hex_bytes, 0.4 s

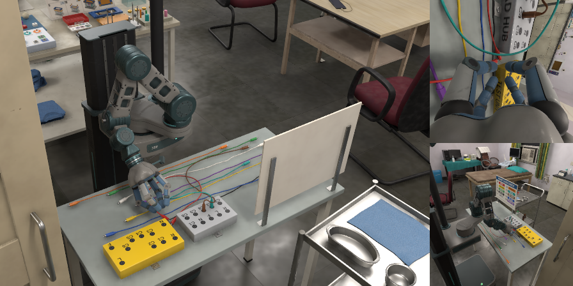R -131 1230 1282, 53 64 -55, -20 -53 -82, 29, tips 0 -24 157, 24 0 158, 0 24 158, -24 0 157. Base. Camera 1289, 3 60 80, 100 -5 0

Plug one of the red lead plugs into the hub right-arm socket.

7D477C97C8188127C7D1C800800800800800800800800800800800800800800800
